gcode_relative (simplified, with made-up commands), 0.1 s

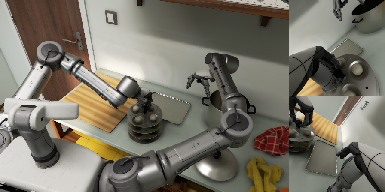R 702 -409 1048, 0 0 -100, 52 85 0, 104, tips 9 -10 133, 25 113 135, 7 113 135, -11 44 71. L 561 -160 991, 0 1 -100, -96 29 1, 23, tips 15 -30 134, 26 -69 135, 7 -70 135, -11 -45 61. Base. Camera -237 -385 1768, 74 21 -64, 27 -96 -1

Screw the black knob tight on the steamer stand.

T2 G91 G1 X0.0 Y0.0 Z0.0 A-0.1 B-0.1 C-11.1 S7.9
